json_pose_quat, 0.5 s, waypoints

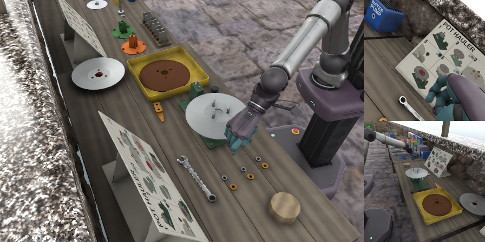R 613 353 942, 14 11 -98, 84 52 17, 20, tips 17 23 106, 17 71 108, 6 43 74, -10 40 66, -22 39 60. Base. Camera 916 858 1674, -16 -66 -73, -98 22 1
{"arm": {"position": [0.613, 0.353, 0.942], "rotation": [0.034, 0.483, 0.871, 0.081], "gripper": 0.020, "thumb": [0.017, 0.023, 0.106], "index": [0.017, 0.071, 0.108], "middle": [0.006, 0.043, 0.074], "ring": [-0.010, 0.040, 0.066], "little": [-0.022, 0.039, 0.060]}, "base": [0.000, 0.000, 0.000]}

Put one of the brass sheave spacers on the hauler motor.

{"arm": {"position": [0.621, 0.387, 0.808], "rotation": [0.009, 0.533, 0.846, 0.013], "index": [0.017, 0.072, 0.108], "little": [-0.021, 0.039, 0.060]}}
